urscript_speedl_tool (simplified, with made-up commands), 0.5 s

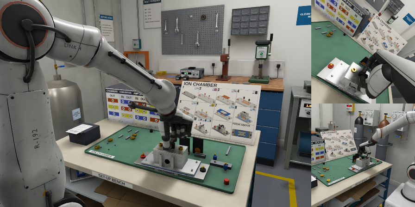R 51 400 780, 2 100 3, 45 -3 89, 0, tips 25 51 155, 26 80 157, 9 64 89, -15 61 79, -31 60 72. Base. Camera 491, -1 27 96, 100 3 0

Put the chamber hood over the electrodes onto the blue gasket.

speedl(in_tool([0.000, 0.000, 0.000, 0.00, 0.00, 0.00]), a=5)
rq_move(242)
set_thumb([-0.004, -0.025, 0.008])
set_index([-0.004, 0.026, 0.010])
set_middle([0.000, 0.000, 0.000])
set_ring([0.000, 0.000, 0.000])
set_little([0.000, 0.000, 0.000])
set_base([0.000, 0.000, 0.000])
